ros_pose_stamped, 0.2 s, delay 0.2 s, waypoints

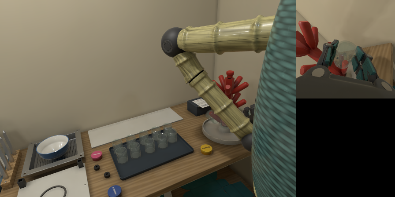R 358 -448 175, 37 -93 -4, -54 -18 -82, 51. Camera 72 430 673, 70 -58 -42, -67 -74 -9
pose: {position: {x: 0.3582, y: -0.4481, z: 0.1749}, orientation: {x: 0.340, y: -0.636, z: 0.689, w: 0.075}}
gripper: {position: 0.0505}

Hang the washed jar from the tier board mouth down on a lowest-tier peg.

pose: {position: {x: 0.3586, y: -0.4683, z: 0.1720}, orientation: {x: 0.401, y: -0.589, z: 0.696, w: 0.086}}
gripper: {position: 0.0408}
